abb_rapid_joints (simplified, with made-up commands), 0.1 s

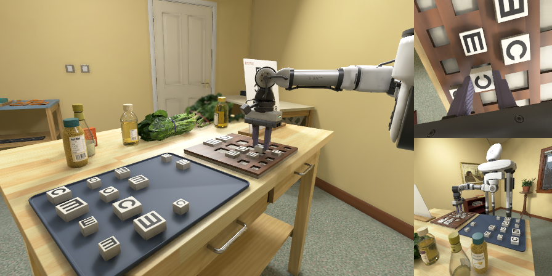R joints 88 95 -88 113 -85 89 -65, 626 -238 46, 0 0 -100, 100 1 0, 30. Torso joints 655. Base. Camera 284 430 288, 63 -72 -29, -75 -66 1
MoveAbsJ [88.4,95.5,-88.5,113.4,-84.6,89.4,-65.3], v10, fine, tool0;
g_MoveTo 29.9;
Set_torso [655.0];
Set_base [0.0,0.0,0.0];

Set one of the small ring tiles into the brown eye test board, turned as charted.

MoveAbsJ [88.5,94.8,-89.5,113.7,-85.5,88.7,-65.1], v80, fine, tool0;
g_MoveTo 0.0;
